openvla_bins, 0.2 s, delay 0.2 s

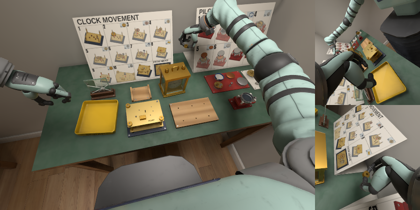R 140 -285 630, -9 59 80, -82 -50 28, 6, tips 14 26 90, 16 50 91, 6 37 53. L -285 -5 371, -2 52 85, -98 16 -12, 13, tips 14 -22 91, 14 -57 92, 6 -36 62. Base. Head -12 53. Camera 533, 2 -52 -86

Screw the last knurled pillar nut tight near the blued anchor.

114 147 103 127 123 118 0 128 128 128 128 128 128 128 128 128 128 128 128 128 128 128 40 128 128 128 128 128 128 128 128 128 128 128 128 128 128
